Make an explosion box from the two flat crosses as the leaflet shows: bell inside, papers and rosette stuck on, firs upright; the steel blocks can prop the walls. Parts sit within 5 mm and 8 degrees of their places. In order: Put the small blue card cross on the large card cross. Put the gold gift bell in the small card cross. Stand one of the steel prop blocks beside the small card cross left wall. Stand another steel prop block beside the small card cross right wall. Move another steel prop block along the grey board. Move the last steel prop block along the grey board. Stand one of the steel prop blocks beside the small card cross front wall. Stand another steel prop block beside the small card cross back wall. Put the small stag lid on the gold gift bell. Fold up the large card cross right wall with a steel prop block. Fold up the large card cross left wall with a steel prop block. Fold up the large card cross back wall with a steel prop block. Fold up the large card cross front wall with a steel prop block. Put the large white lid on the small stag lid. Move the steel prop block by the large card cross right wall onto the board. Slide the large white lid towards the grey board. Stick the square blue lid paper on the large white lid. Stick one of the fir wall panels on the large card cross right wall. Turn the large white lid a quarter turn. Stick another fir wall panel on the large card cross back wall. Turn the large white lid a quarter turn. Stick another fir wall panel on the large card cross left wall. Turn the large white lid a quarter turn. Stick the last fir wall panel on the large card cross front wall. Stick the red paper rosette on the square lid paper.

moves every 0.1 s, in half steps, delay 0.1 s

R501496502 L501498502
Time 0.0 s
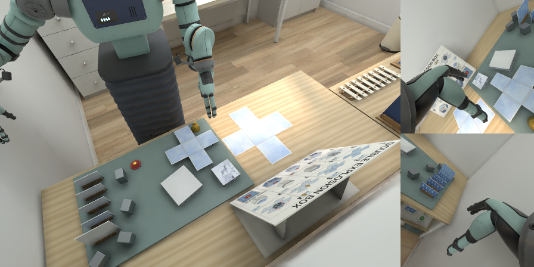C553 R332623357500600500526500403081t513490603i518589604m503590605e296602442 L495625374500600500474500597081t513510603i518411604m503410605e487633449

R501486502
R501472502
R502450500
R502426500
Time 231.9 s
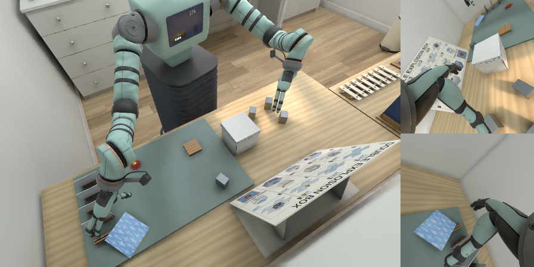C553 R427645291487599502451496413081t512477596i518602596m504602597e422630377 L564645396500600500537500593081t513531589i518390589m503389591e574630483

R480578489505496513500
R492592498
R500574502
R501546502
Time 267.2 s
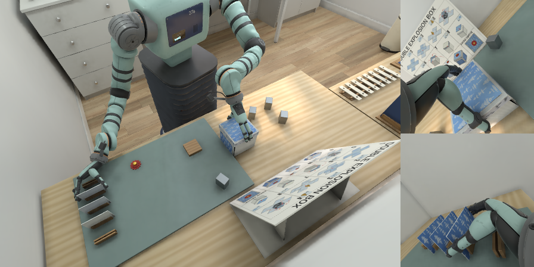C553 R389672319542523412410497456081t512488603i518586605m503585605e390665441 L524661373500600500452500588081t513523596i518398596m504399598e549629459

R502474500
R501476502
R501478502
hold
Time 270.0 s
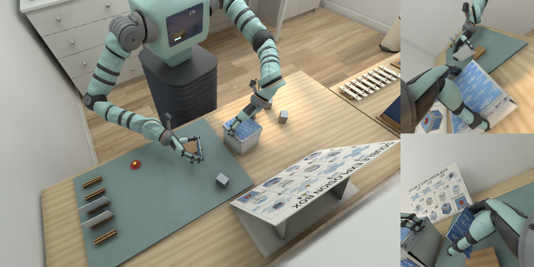C553 R489666358594530516518497402081t512489603i517586604m503585605e379644406 L528661376499600500583501556081t513521596i518398597m503399598e557622459

R565500519499464504500 L485498494500510500500
R539498511499478504500 L485498494
R519496506500488502500
L495498503
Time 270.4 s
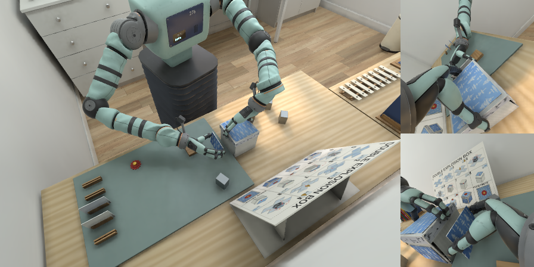C553 R504667363586532540543498410081t512489603i517586604m503585605e390635389 L525661374499600500588501548081t513521596i518398597m503400598e552620455

Ri500495502
R498498501500500502500
hold
R500496502
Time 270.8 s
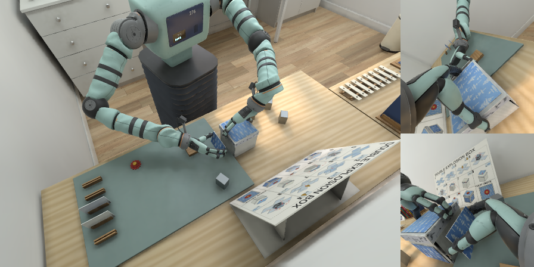C553 R505667363585532542545498411081t512489603i517587605m503585605e391634388 L524661374500600500588500548081t513521596i518398597m503400599e552619455

hold
hold
R511506505
R521514507
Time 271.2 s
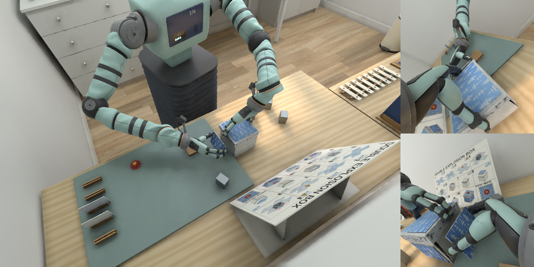C553 R505667363585533542545498411081t512489603i518587605m503585605e391633388 L524660374500600500588500548081t513521596i518398597m503400599e552619455

R525514508498498500500
R521514507
R517510508
R509508506t499504501i500496501
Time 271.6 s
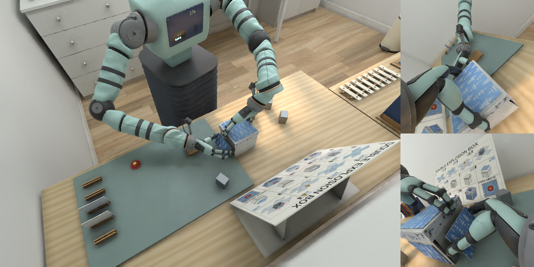C553 R510671364585533542546498411081t512489603i518587605m503585605e395637388 L524661374500600500588500548081t513521596i518398597m503400599e552619455

R503504505t500501500i500499500m500499500
R501500502t500499500i500501500m500501500
Rt500499499i500502500m500502500
Rt500498499i500502500m500503500
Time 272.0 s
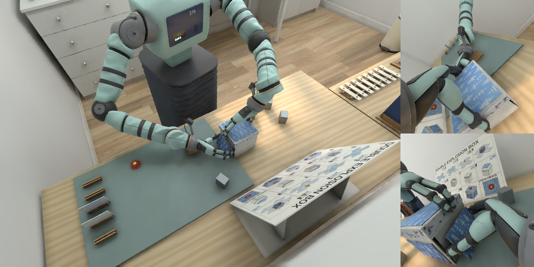C553 R511672365585533542546497411081t512488602i518588604m503586605e397639388 L524660374500600500588500548081t513521596i518398597m503400599e552619455

Rt500498498i500502499m500503500
Rt500494497i500506497m500507498
Ri500507496m500508497
Rt501498499i500505497
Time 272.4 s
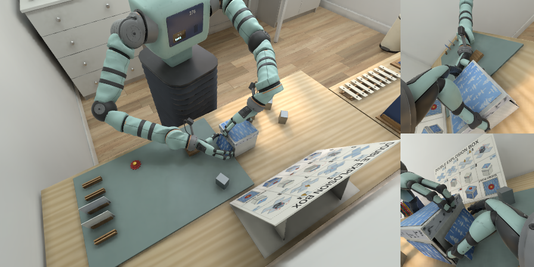C553 R511672365585533542545498411081t512484600i518592603m503591604e397639388 L524660374500600500588500548081t513521596i518398597m503400599e552619455

R492496498
R481494492
R474498496
R471504510500500502500
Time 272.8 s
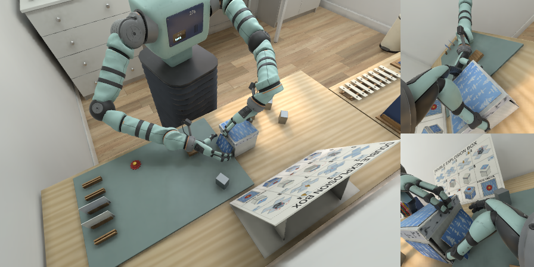C553 R509672363585533542545498411081t513483600i518595601m503596602e395637388 L524660374500600500588500548081t513521596i518398597m503400599e552619455

R472510524499500504500
R474518541497500503500
R477520546497500503500
R480516543497500503500 Lt499500500i501503501m500501500
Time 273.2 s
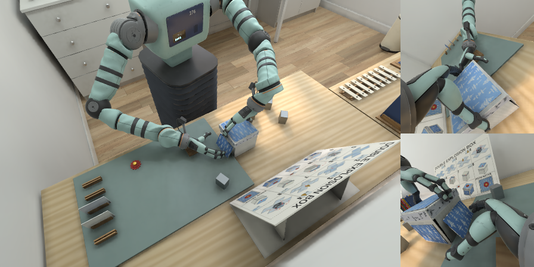C553 R503676370584535542545497411081t513483600i518595601m503596602e390639392 L524661374500600500588500548081t513521596i518398597m503400599e552619455

R490510533
R503504521500500502500
R511496515
R514494511
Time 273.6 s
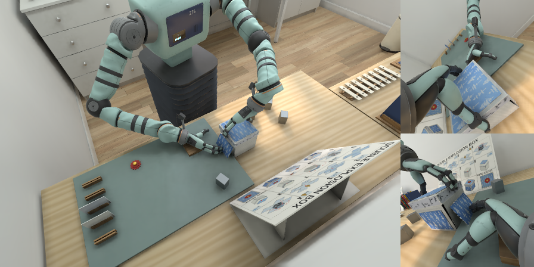C553 R502678375583537541545497411081t513483600i518595601m503596602e387642397 L524661374500600500588500548081t513522596i518399597m503400598e552619455

R516494512
R514494509
R512494509
R510494509
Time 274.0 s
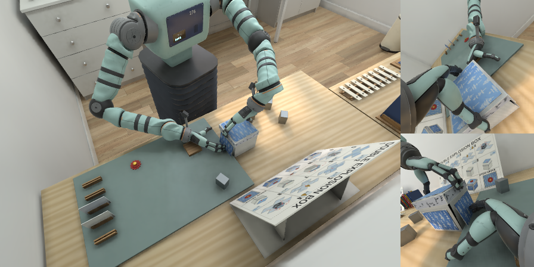C553 R505677377583537541545498411081t513483600i518595601m503596602e389644397 L524661374500600500588500548081t513522596i518399597m503400598e552619455

R507494506
R503496503
hold
hold
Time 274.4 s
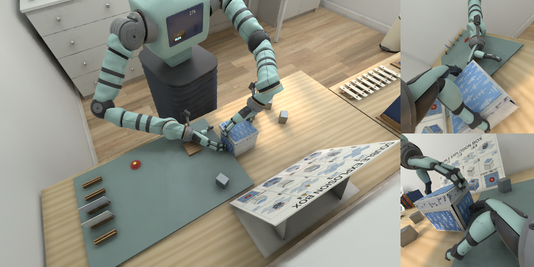C553 R506677378583537541545498411081t513483600i517595601m503596602e390645397 L524661374500600500588500548081t513522596i518399597m503400598e552619455

R503496505
R505496505
Ri501499501
R503498503500498500500
Ri502499501
hold
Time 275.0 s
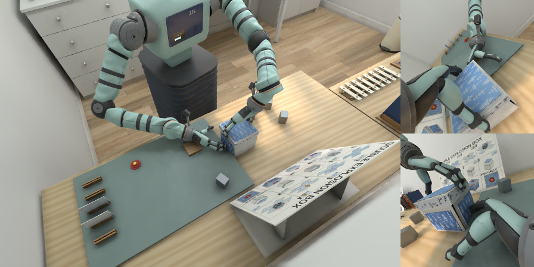C553 R506677378583537541545498411081t513483600i517596601m503596602e390645398 L524661374500600500588500548081t513522596i518399597m503400598e552619455

hold
R487490495i502498501 Li500501501
R469480485 Lt500499500i500500501m500499500
R449462474i501499500 L499498504t500501499i500499499m500499499
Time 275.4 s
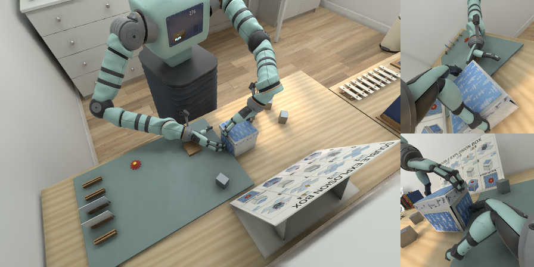C553 R504676377583537541545498411081t513483600i518595601m503596602e389644397 L524661374500600500588500548081t513522596i518398597m503400598e552619455

R434450466500500500500i499501499 L499496504t500503499i500499499m500498499
R427456462500514498500 L500482502t500504498i500499498m500498498
R420470463501532496500 L498468501500498500500t500505497i500498498m500497498
R409480460501548494500e442540599 L497468503498486500500t500505496i500496497m500496497
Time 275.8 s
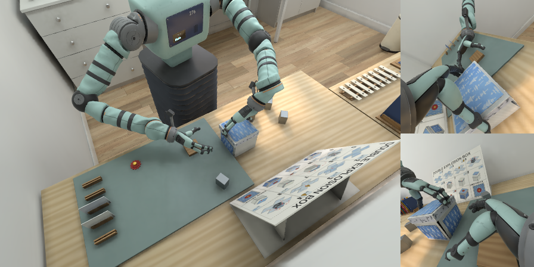C553 R489667369586537535538498408081t513483600i518595601m503596602e378633397 L524658374500600500588500548081t513525595i518397595m503398597e552619455

R396486453500558492500e453556625 L499474504498472500500m500496497
R391490448500564492500e475566636 L503484503500458500500m500497498
R389492448499566494500e498568633 L501492502500446500500
R389492448497566493500e523568624 L502496500500440500500
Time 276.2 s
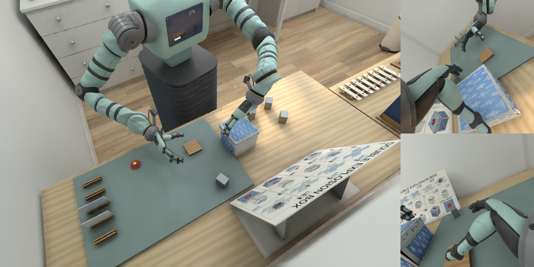C553 R467664357595532496496498400081t513483600i518595601m503596602e367643421 L524654374500600500573500569081t513529592i518393593m503393594e557619458

R389492448497566493500e544568611 L502496500500440502500
R391492448497566493500e565568593 L500496500498440501500m500499500
R391492448496568493500e582566572 L498498500498440500500
R393492447495568495500 L500498500500440500500
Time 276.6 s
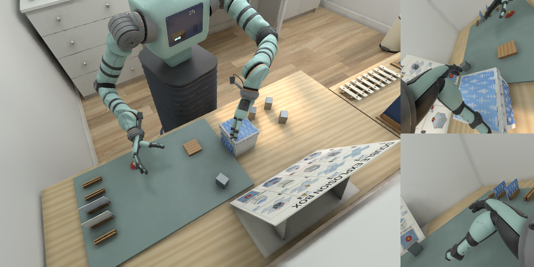C553 R442662344583527452451497413081t513483600i518595601m503596602e374655444 L524654373500600499534500594081t513529592i518393593m503393594e561620462

R399492450495566495500 L500496500500440500500
R417496460495566495500e617552511 L500496500500440500500
R436498467495562497500e614540494 L500496500500440500500
R426500458497540497500e551518473 L500496500500442500500
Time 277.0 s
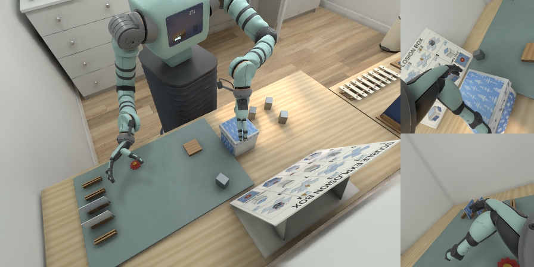C553 R421661332553522418416497445081t513483600i518595601m503596602e394667450 L524654373500600500489500599081t513529592i518393593m503392594e560619460

R406506445 L500498502498446500500
R397510441 L498498501499458498500
R404512445 L498496501500474498500
R429508459 L499496504500488500500
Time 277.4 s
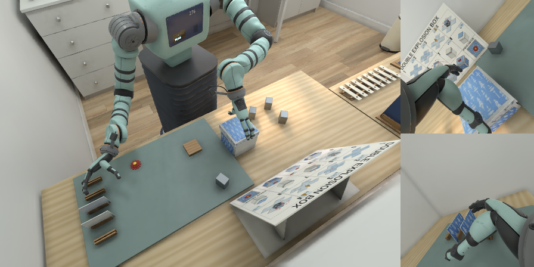C553 R401662320544521413411497455081t513483600i518595601m503596602e394667442 L524654372500600499455501589081t513529592i518393593m503392594e555620457

R458504476 L501496504500496500500
R481502492
hold
hold
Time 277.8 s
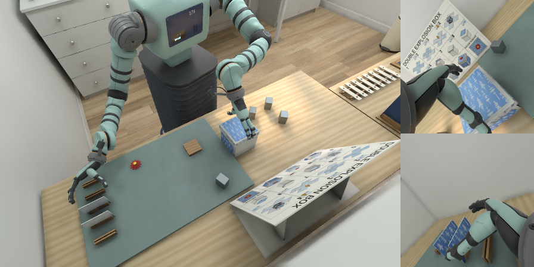C553 R393664315543521412411497455081t513483600i518595601m503596602e389664437 L524654372501600500452501588081t513529592i518393593m503392594e553619456

hold
R500496502
hold
hold
R506510491500502502500 L501506504
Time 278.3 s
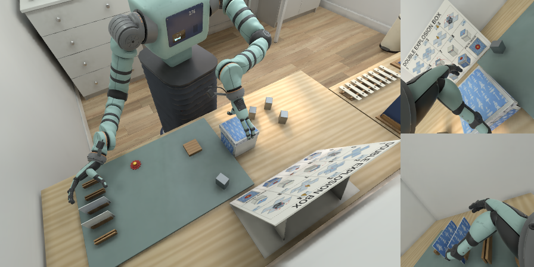C553 R392664315543521412411497455081t513483600i518595601m503596602e389664437 L524654372501600500452501588081t513529592i518393593m503392594e553619456

R511526480501502502500 L503514505
R512528474501502502500 L504520507500500502500
R512524476 L503522507
R511516480 L503518507
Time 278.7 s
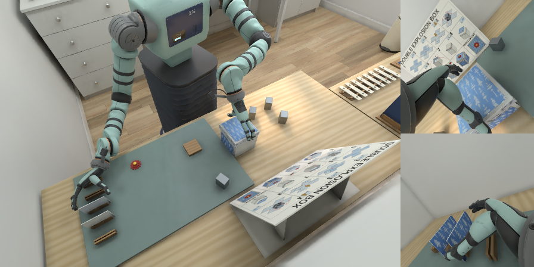C553 R394669310542522412410496456081t513483600i518595601m503596602e394665433 L525658373500600500452500588081t513529592i518393593m503392594e554621457

R510508484 L503512507502502500500
R506502493 L501506506
L499500504500500500500
R500496502
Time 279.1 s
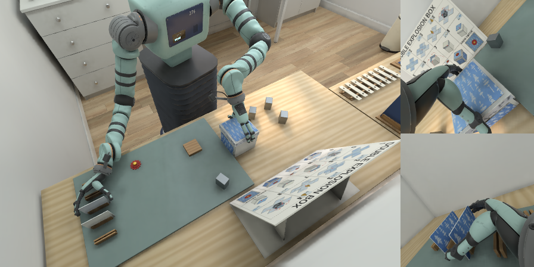C553 R396672306542522412410496457081t513483600i518595601m503596602e398666429 L525661373500600500453499588081t513529592i518393593m503392594e554623458

Rt500502501i500498501m500497501 Lt500497502i500504502m500504502
Rt500507504i500493504m500491503 Lt500492506i500509507m500509507
Rt500511505i500489505m500488503 Lt500489508i500509507m500509507
Rt500510503i500489503m500490502 Lt500497503i499500500m500499499
Rt500504501i500496501m500500501 Lt500500499
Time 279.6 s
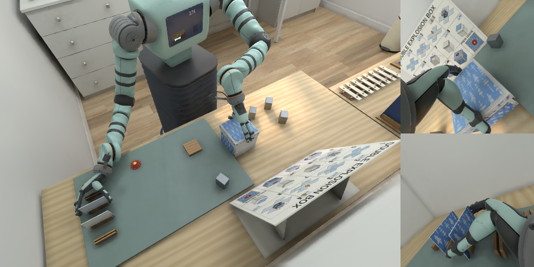C553 R396672306542522412410496457081t513488603i518590604m503589604e398666429 L525661373500600500453500588081t512525595i518397597m503399599e554623458

Rt500504502i500498501 Lt500501498
Rm500502501 Lt500497501i500505502m500503501
Rt500506502i500496502m500498500 Lt500495504
Rt500506502m500498500 Li500504502
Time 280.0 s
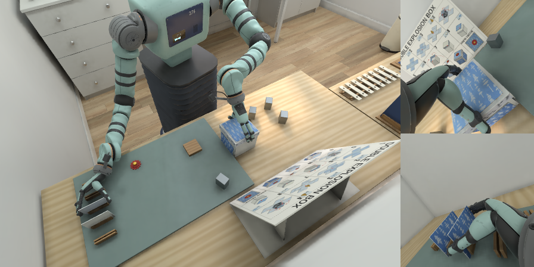C553 R396672306541522412410496457081t513489603i518590604m503588605e398666429 L525661373500600500453499588081t512526594i517397595m503395596e554623458

Lt500496502
hold
Lt500497501i500503502
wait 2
R500492502
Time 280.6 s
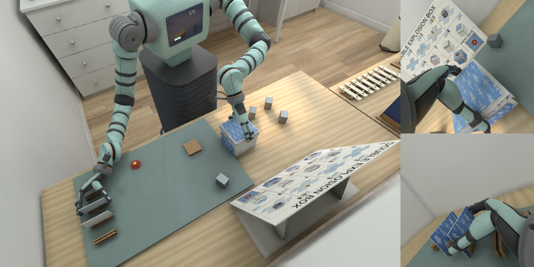C553 R396672307542522412410496457081t513489603i518589604m503587605e398666429 L525661373500600500453500588081t513523596i518398596m503399597e554623458

R500486502
R500478500e487494495
R502474500e485492494
R501476502
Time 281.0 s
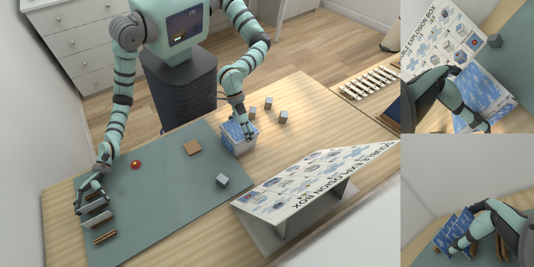C553 R396669306541522412410496457081t512490603i518589604m503587605e396665429 L525661373500600500452500588081t513523596i518398596m503399598e554623458

R501478502
hold
hold
hold
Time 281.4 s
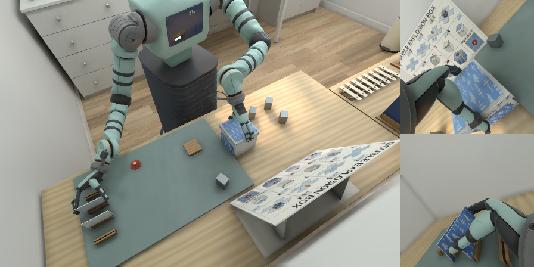C553 R396666306541522412410496457081t512490603i518589604m503587605e394664428 L525661373500600500453500588081t513523596i518398596m503399598e554623458

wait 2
R500494502
Lt499499501m501502501
R499494504
hold
R500496502
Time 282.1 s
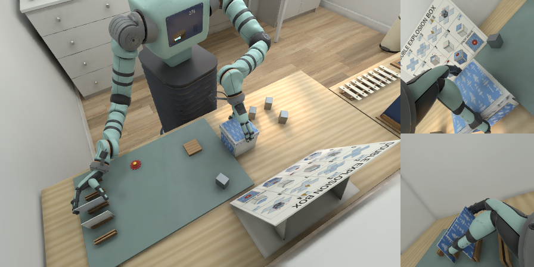C553 R396666306541522412410496457081t512490603i518589604m503587605e394664428 L525661373500600500452500588081t512523596i518398596m504399598e554623458

R501494502 L503498505
R514486509t502505501i499496501m500498500 L512498509500504500500
R528478519 L519498515500510500500
R545474527 L521498515500522500500
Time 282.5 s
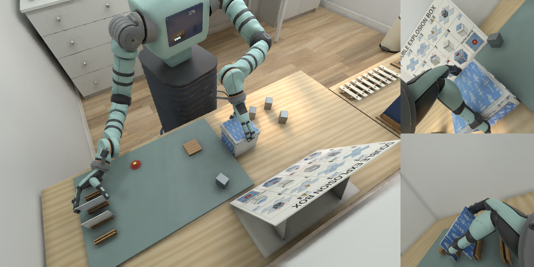C553 R398665307541522412410496457081t513490603i518589604m503587605e394664429 L526661374500600500454500589081t513523596i518398596m504399598e555623459

R562476535500500500500e530516521 L520498513500536502500m499501501
R582480546t499504502e545520529 L516498512500542502500
R592482554500498500500e555520535 L512498509500544500500
R589490549500484500500e519510533 L510498509500544500500
